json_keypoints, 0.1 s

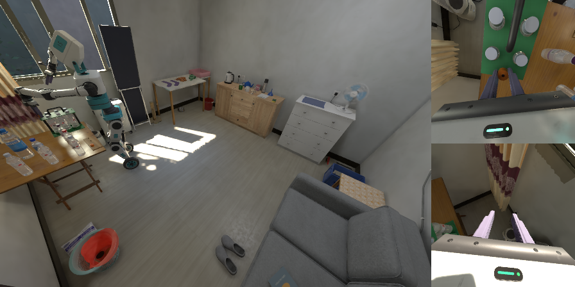R 461 -464 1108, 54 -19 -82, -33 -94 0, 50. L 565 -39 916, 0 0 -100, -58 81 0, 27. Base. Camera -130 2023 1783, -48 -61 -63, -83 56 8
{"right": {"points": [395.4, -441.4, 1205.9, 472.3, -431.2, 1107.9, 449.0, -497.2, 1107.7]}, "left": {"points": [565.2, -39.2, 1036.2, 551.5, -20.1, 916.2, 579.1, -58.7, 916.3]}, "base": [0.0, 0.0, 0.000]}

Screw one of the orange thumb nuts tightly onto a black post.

{"right": {"points": [395.4, -441.5, 1205.7, 472.4, -431.2, 1107.7, 449.0, -497.2, 1107.4]}, "left": {"points": [564.6, -40.4, 1037.3, 564.2, -30.2, 917.3, 567.0, -50.9, 917.3]}}
